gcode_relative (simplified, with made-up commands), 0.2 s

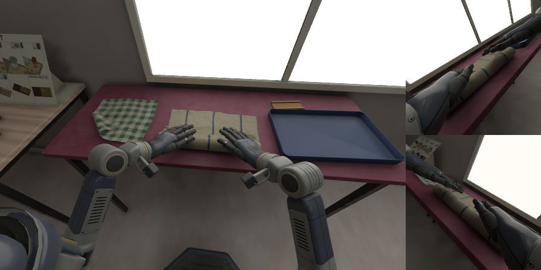R 436 -43 810, 20 38 -90, 85 38 35, 30, tips 56 104 75, 27 143 97, 4 153 102, -17 145 97, -40 123 85. L 435 125 808, 20 -38 -90, -86 38 -35, 27, tips 55 -104 74, 26 -139 102, 5 -153 102, -18 -145 98, -40 -123 85. Base. Camera 110 10 1285, 66 8 -74, 12 -99 0

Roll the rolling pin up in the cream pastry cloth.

T1 G91 G1 X-7.1 Y4.7 Z-13.0 A1.4 B0.3 C-3.4 S29.3
T1 M100 (thumb) 1.0 -0.3 -0.5
T2 G91 G1 X-6.1 Y-5.4 Z-11.9 A-1.5 B0.0 C3.5 S28.2
